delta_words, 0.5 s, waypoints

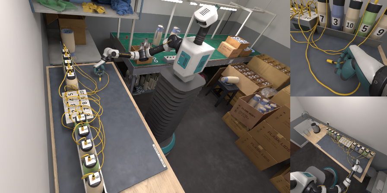R -228 831 1037, 19 87 -44, -91 0 -40, 0, tips 18 35 107, 20 49 107, 7 45 63, -10 43 56, -22 42 51. Base. Camera 870, 15 68 71, 98 -21 0

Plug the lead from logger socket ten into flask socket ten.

R left 5 down 26 away 12 tipaway 0t502513493i503489493m500500500r500500500l500500500 B500500500
